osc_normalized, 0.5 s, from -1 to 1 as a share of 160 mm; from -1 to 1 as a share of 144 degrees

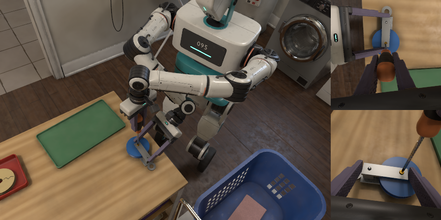R 529 12 44, 75 -25 -62, -31 -95 0, 99. L 524 -25 187, 0 -1 -100, 99 -13 0, 29. Base. Camera 945 313 999, -53 -29 -79, -58 81 9

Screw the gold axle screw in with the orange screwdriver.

[0.000, 0.000, 0.000, 0.000, 0.000, 0.000, -0.39, -0.002, 0.007, -0.074, 0.002, 0.002, -0.106, 1.00, 0.000, 0.000, 0.000]
